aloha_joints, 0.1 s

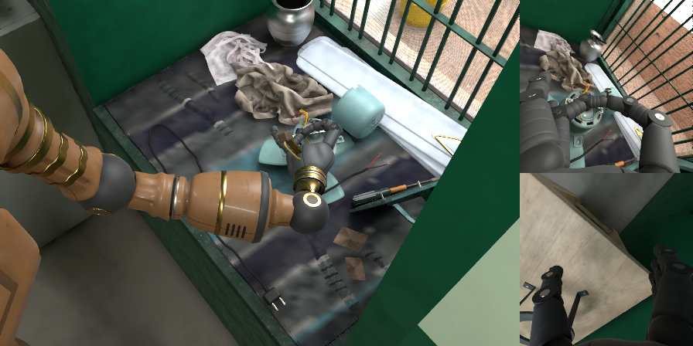R joints 26 0 89 0 -115 -90, 579 -237 276, 0 0 -100, 0 100 0, 126, tips 0 -75 145, 23 74 147, 0 74 147, -23 74 147. L joints 8 13 72 -65 -83 -137, 480 576 218, 1 98 -22, 83 11 55, 0, tips 0 9 129, 23 -82 143, 0 -5 130, -23 -82 143. Torso joints 888. Camera 445 -69 1093, -6 51 -86, 99 11 0
[0.134, 0.228, 1.256, -1.134, -1.452, -2.392, 0.00, 0.000, 0.009, 0.129, 0.023, -0.082, 0.143, 0.000, -0.005, 0.130, -0.023, -0.082, 0.143, 0.457, 0.000, 1.551, 0.000, -2.008, -1.571, 1.00, 0.000, -0.075, 0.145, 0.023, 0.074, 0.147, 0.000, 0.074, 0.147, -0.023, 0.074, 0.147, 0.888]

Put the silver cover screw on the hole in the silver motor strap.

[0.150, 0.245, 1.109, -1.270, -1.366, -2.552, 0.00, 0.000, 0.007, 0.127, 0.023, -0.082, 0.143, 0.000, -0.001, 0.128, -0.023, -0.082, 0.143, 0.457, 0.000, 1.551, -0.001, -2.008, -1.571, 1.00, 0.000, -0.075, 0.145, 0.023, 0.074, 0.147, 0.000, 0.074, 0.147, -0.023, 0.074, 0.147, 0.888]
